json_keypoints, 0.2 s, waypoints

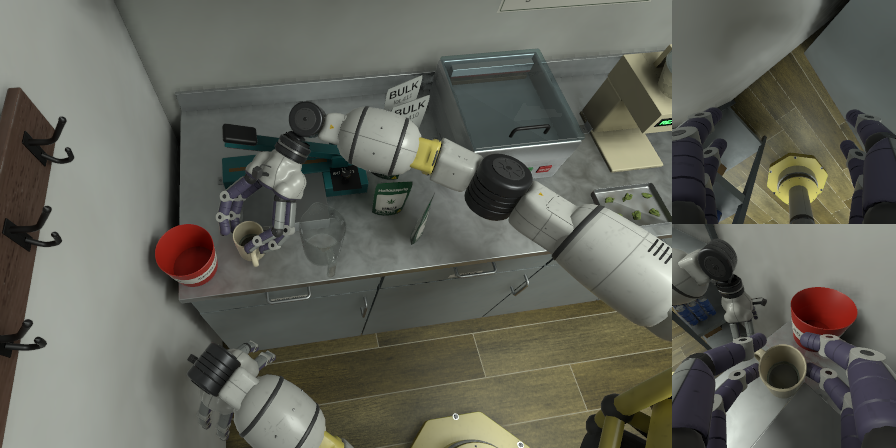R 1015 -172 999, 11 80 -59, 99 -14 0, 55, tips 29 -41 234, 29 40 234, -29 47 235, -29 -51 235. L 875 137 704, 0 0 -100, 0 -100 0, 202, tips 29 117 235, 29 -117 234, -29 -117 234, -29 117 234. Camera 602 166 2019, 19 -42 -89, -88 -48 4
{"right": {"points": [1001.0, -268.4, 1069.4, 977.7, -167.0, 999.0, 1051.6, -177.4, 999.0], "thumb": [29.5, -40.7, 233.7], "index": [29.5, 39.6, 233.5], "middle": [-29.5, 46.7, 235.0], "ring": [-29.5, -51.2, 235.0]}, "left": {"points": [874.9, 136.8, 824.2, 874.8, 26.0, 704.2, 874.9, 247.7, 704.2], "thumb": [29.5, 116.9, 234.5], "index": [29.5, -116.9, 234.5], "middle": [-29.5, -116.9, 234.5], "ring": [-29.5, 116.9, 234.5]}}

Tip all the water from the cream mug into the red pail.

{"right": {"points": [1001.0, -268.4, 1069.3, 993.6, -169.2, 998.9, 1035.6, -175.1, 998.9], "thumb": [29.5, -26.7, 228.7], "index": [29.5, 18.6, 226.5], "middle": [-29.5, 18.7, 226.0], "ring": [-29.5, -19.2, 226.0]}}
